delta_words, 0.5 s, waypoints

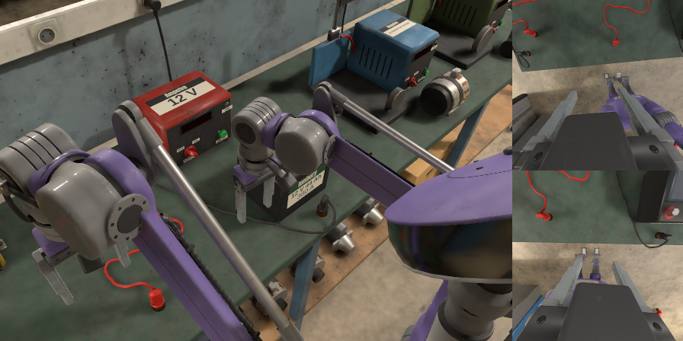R 15 722 576, 0 100 0, 79 0 62, 58. L -221 575 327, 0 100 1, 74 -1 67, 80. Camera 1010, 2 72 69, 100 -2 0

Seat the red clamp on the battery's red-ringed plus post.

R left 104 down 84 near 36 cw 2 L left 11 near 10 tipnear 1
